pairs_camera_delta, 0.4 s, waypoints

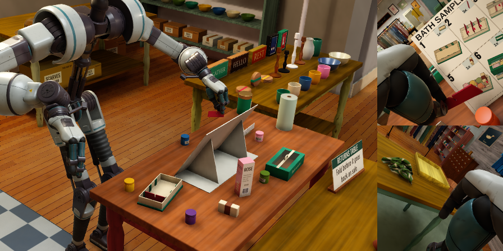R -348 135 1452, 3 99 12, 51 9 -86, 30, tips 21 23 153, 22 93 155, 8 54 93. L 148 -71 2169, 23 92 31, -69 -7 72, 0, tips 21 -50 152, 25 -67 155, 9 -55 79. Base. Camera 1039, 6 -89 -44

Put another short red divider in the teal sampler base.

R: position x=+0 y=+0 z=+0 rotation rx=+0.0 ry=+0.0 rz=-0.1 grip=+1 thumb thumb_x=+0 thumb_y=-1 thumb_z=+0 index index_x=+0 index_y=+0 index_z=+0 middle middle_x=+0 middle_y=+0 middle_z=+0 | L: position x=-41 y=+33 z=-88 rotation rx=-1.8 ry=+9.5 rz=+5.9 thumb thumb_x=+3 thumb_y=-12 thumb_z=-4 index index_x=+2 index_y=+12 index_z=-4 middle middle_x=+0 middle_y=+0 middle_z=+0 | base forward=+0 left=+0 turn_left=+0.0
